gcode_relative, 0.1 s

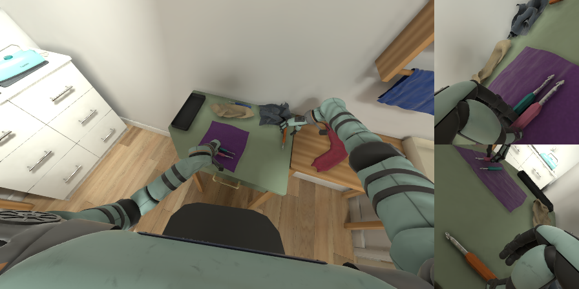R 581 -278 802, 0 0 -100, 20 98 0, 30, tips 13 18 105, 17 61 105, 4 60 105. L 436 63 787, 14 -3 -99, -97 22 -14, 7, tips 13 -28 105, 18 -47 106, 4 -48 106. Base. Camera 108 9 1398, 51 8 -85, 13 -99 -1

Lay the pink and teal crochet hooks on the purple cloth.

T2 G91 G1 X1.0 Y-0.1 Z3.0 A0.0 B0.0 C0.0 S0.0
